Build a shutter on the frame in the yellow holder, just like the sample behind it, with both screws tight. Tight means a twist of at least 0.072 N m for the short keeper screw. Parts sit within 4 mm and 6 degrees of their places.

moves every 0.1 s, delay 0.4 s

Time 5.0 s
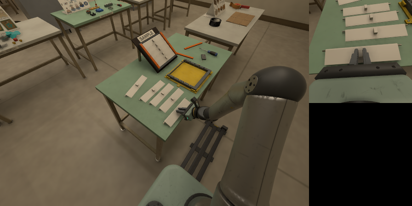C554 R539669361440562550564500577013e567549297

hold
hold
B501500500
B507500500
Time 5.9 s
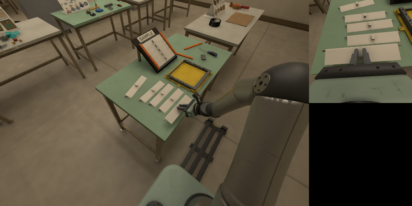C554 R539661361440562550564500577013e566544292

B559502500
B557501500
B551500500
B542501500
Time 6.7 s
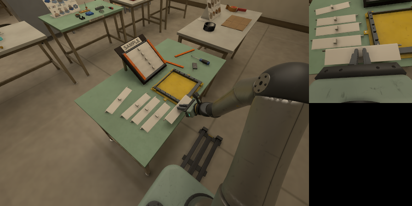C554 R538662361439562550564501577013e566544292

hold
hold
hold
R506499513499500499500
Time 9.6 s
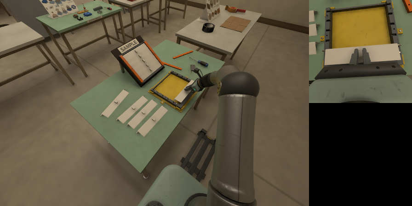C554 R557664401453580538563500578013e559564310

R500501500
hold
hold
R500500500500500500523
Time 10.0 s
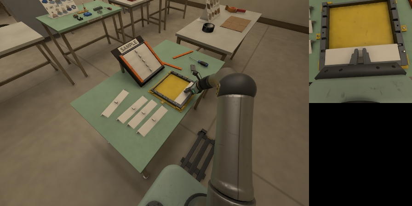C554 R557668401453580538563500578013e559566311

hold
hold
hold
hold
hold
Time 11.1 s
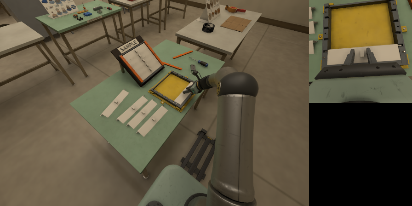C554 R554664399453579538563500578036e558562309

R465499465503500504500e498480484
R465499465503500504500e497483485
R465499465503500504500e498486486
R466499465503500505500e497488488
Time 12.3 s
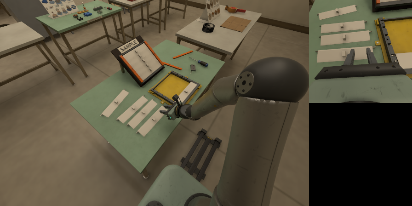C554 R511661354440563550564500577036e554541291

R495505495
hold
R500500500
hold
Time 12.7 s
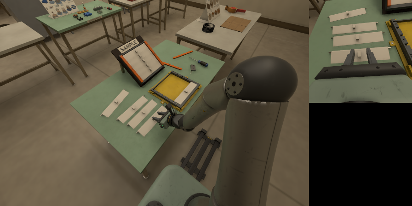C554 R501662344438559552564500577036e548540291

hold
R498507502
R496514503
R495517504
R495517504
R496515503
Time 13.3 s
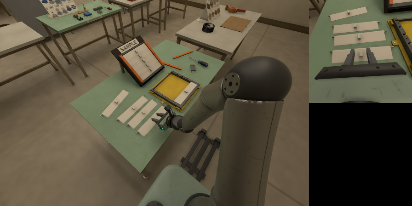C554 R500663343438559552564500577036e546541293

R497511502
R499505501501500501500
hold
R500500500500500500500
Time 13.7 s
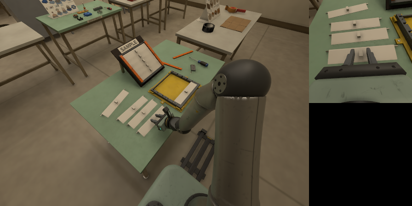C554 R498670345438559552564500577036e545548299

hold
R500500500500500500464
hold
hold
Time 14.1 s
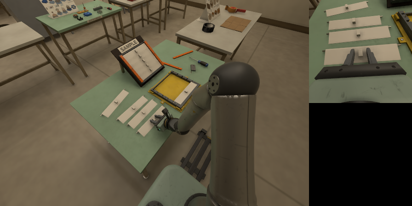C554 R497672346437558552564500577036e544549301

hold
R500498500
R500490500
R500481500
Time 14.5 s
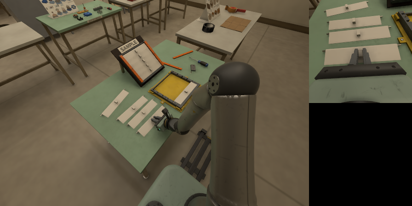C554 R497672345437558552564500577013e544549301

R500476500
R499475500
R499484500
R500495500
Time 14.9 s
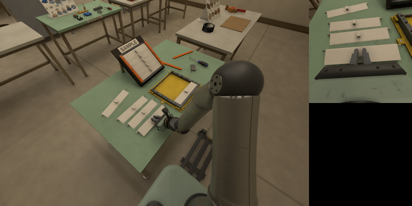C554 R497668346438558552564500577013e545546297

hold
hold
R509499512499500499500
R519499525
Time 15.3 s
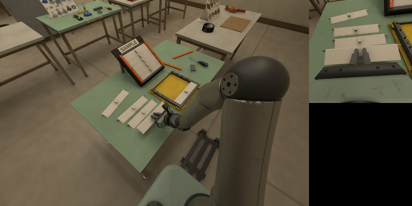C554 R497661346438558552564500577013e545540292

R527499533498499498500
R531499538497499496500
R534499541497500496500e515507506
R534498542497500496500
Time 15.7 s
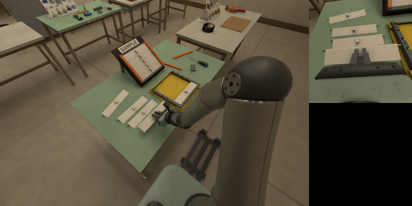C554 R501661351438559551564500577013e549541292

R534498542497500496500
R534499542497500496500
R534499542497500496500
R533498541497500496500
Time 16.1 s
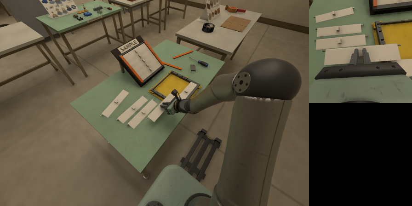C554 R516660369441565547563500578013e556544295

R533498541497500496500
R532499541497500496500e494523519
R530500538498500496500e494525519
R526501533498500497500
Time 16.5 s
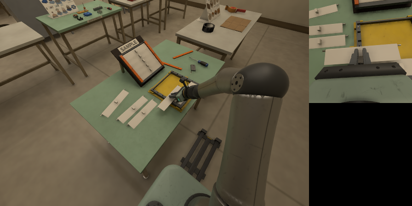C554 R531660388445571544562500578013e558551301

R519505524499501498500
R511508514
R504505506
hold
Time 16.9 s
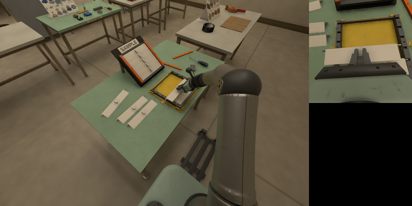C554 R544660405449576540562501579013e557563310

R500500500
hold
hold
R501504499
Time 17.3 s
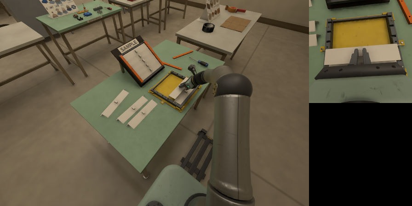C554 R547662408450576540563500578013e558567312

R502508499
R501508499
R500507500
R500507500500500499500
R501508500
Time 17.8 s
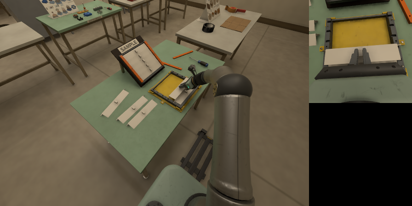C554 R548664408450576541563500578013e558568312

hold
R500501500
hold
hold
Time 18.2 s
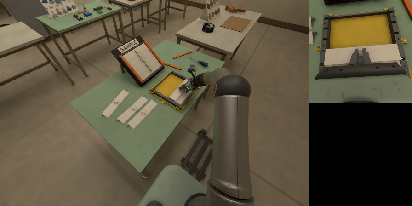C554 R548667408450577540563500578013e558570313

R500500500500500500523
hold
hold
hold
hold
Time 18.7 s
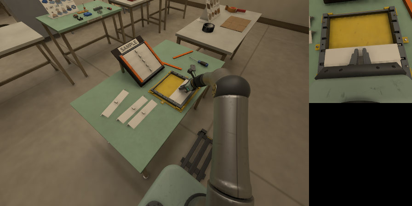C554 R548668408450577540563500578033e558570313

hold
R494491495500500501500
R486482489501500502500
R475484481502500502500
R466493473502499503500
R461498470503499504500
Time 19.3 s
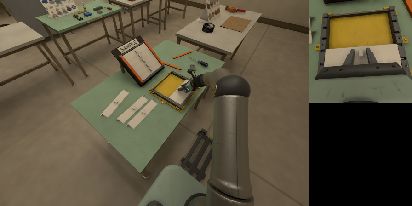C554 R547666407450577540563500578036e558568312

R461499469503500505500
R461499468503500504500e499483487
R461498468503499504500e497485488
R460498468503499504500
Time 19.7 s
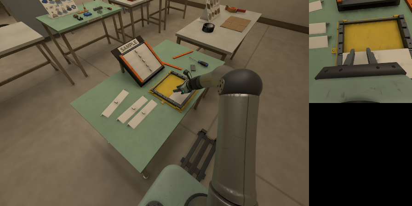C554 R533662396446572543562500578036e557557306

R461499469503500504500
R461499469503499505500
R460499468503499505500
R461499469503500504500e479492496
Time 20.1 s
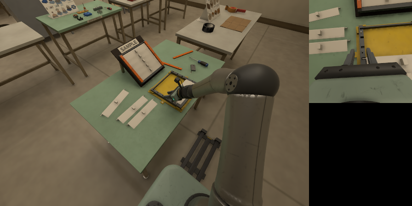C554 R515661382442567547562500578036e556550300

R461499469503500504500e475493496
R465499472502499504500e477496497
R471501477502500503500e481498498
R479504484e485501501
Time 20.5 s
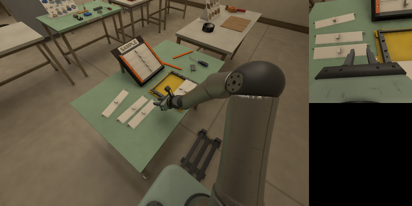C554 R498661368437560549562500579036e551546298

R487506489e490503502
R494504495500499501500e495503502
Re499502501
R500500500500500500500
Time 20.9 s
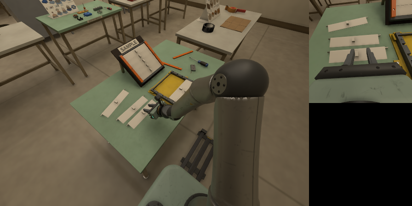C554 R485661358435556551562500579036e542545297

hold
hold
hold
R497507502
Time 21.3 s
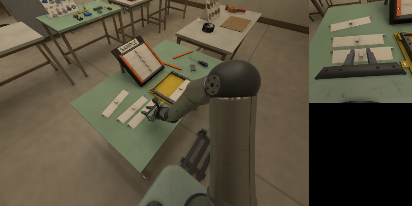C554 R483662356434556551561500579036e541546297

R495515503
R495518504
R495517504
R496515504
R497511502
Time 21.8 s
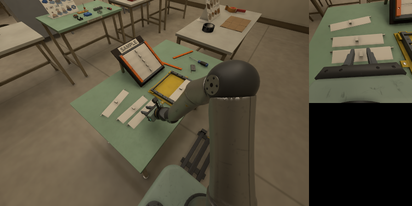C554 R482664357434556551561500579036e540549300

R499505501
hold
hold
R500500500501500500464
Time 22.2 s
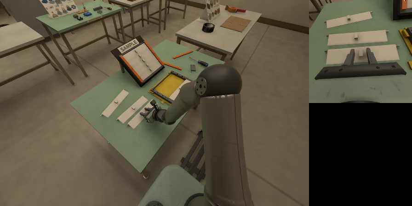C554 R480672358434556551561501579036e538554304

hold
hold
hold
R499499499
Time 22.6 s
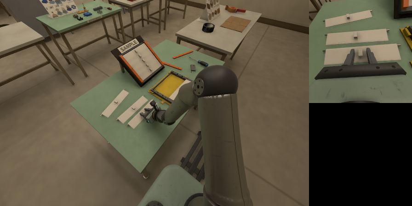C554 R480672358434555551561500579025e537554304

R499491499
R500481500
R501475500
R500475500
R500484500
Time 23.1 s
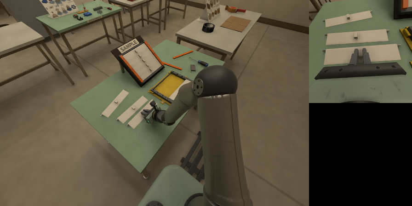C554 R480672358434555551561500579013e537554304

hold
hold
hold
R509499509499500500500
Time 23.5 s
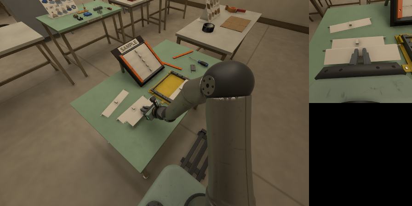C554 R480662358434555551561500579013e539547298

R520499520499501499500
R528499527498501498500
R531499530497500497500
R535499532497500496500
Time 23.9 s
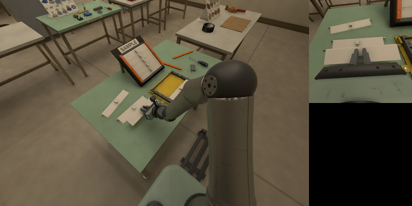C554 R482661360435556551561500579013e541546298

R535499533497500496500
R535498534498500497500
R535498534498501497500
R535499533497501496500
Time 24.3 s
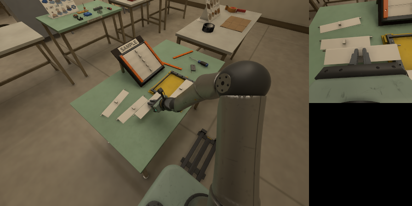C554 R495661373437561549562500579013e551549300

R535499533497500496500
R535499534497500496500
R535499534497501496500
R535499533498501496500
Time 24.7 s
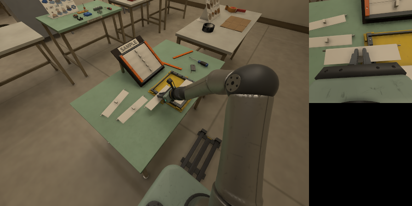C554 R511660388441566547562500578013e557553303

R535499532498501497500
R530499529498500497500
R525501525498500497500
R518505517
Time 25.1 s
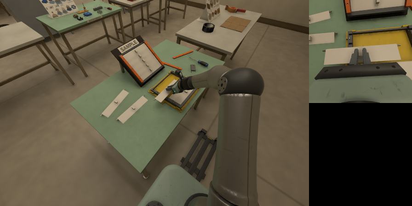C554 R527660403445571544563500578013e556560308

R510508510
R504506505
R501502501
hold
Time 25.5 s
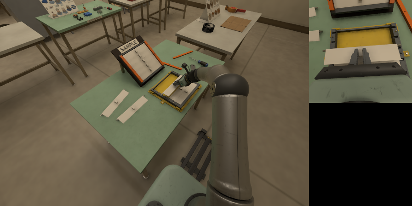C554 R538660413448575541563500578013e556568312

hold
hold
R500506500
R500511500500500499500e496507505
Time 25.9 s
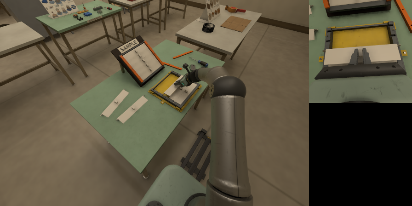C554 R539662415448575542563500578013e557572314

R500512500
R499509500
hold
R500501500
hold
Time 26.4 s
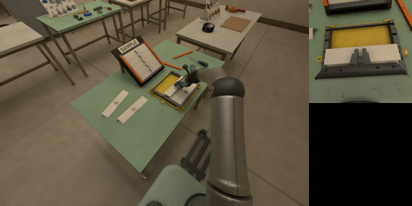C554 R539665415449575542563500578013e556574315

hold
R500500500500500500523
hold
hold
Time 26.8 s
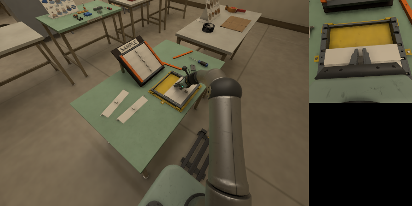C554 R539667415449575542563499578013e556574316

hold
hold
hold
R493490495500500501500
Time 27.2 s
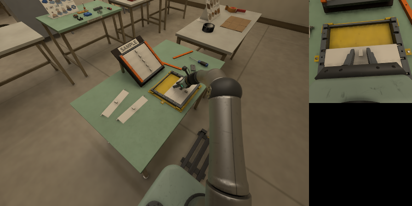C554 R539667415449575542563499578036e556574316

R484481489501500502500
R471485481502500503500
R461494474503500503500
R457498471503499504500
R456499470503499504500
R457500470503500504500
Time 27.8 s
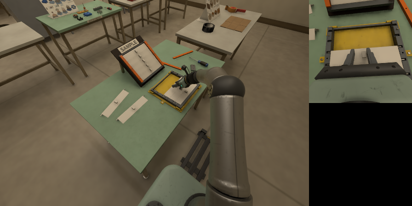C554 R536663413448574543563500578036e555569313

R455499469503500504500e501487491
R456498470503500504500e499490493
R455499470503500504500e497493495
R456499470503500505500e488493496
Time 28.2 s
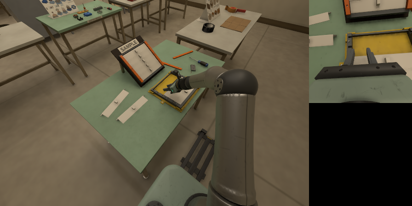C554 R515661399443568546563499578036e556558306

R456499470503499505500
R456499470503500504500
R457499471503500504500
R460499473503500504500
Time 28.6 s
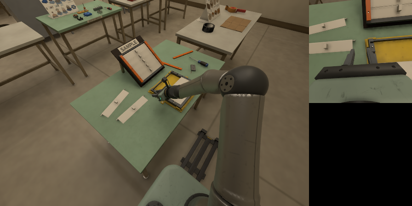C554 R495661385439562550563500578036e553554304

R465500477503500503500
R475503483502500502500
R485506490
R493505495
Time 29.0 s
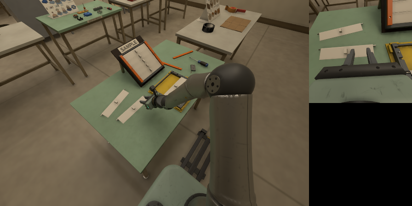C554 R478660373435556552563500578036e543551302

hold
hold
hold
hold
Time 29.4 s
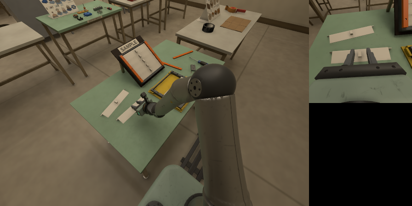C554 R466662365434553553563500578036e532551301

R498507502
R495515503
R494519504500501500500
R495517505
R496515503
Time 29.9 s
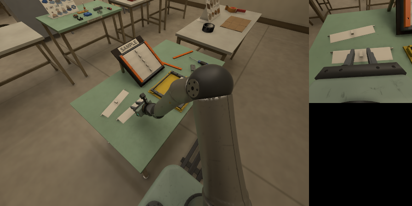C554 R465662365434553553563500578036e531552302

R497511502
R498505501
hold
R500500500
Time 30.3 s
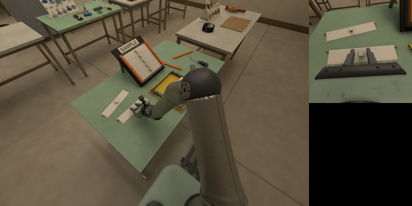C554 R463669367434553554563500577036e529557305

hold
R500500500500500500464
hold
hold
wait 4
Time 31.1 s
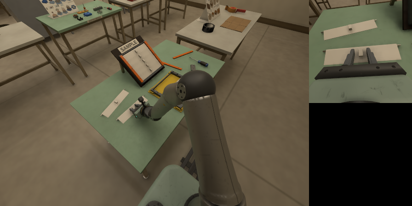C554 R462672367434553554563500577036e527560306

hold
R500499500
R500491500
R500481500
R500475500
R500475500
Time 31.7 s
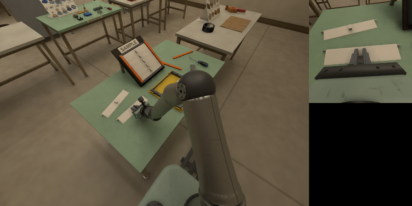C554 R462672367434553554563500577013e528560306

R500484501
R500494500
hold
hold
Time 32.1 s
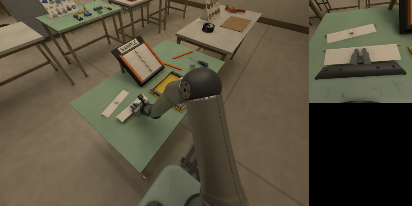C554 R462664367434553554563500577013e530553302

hold
B505500500
B515500500
B526500500
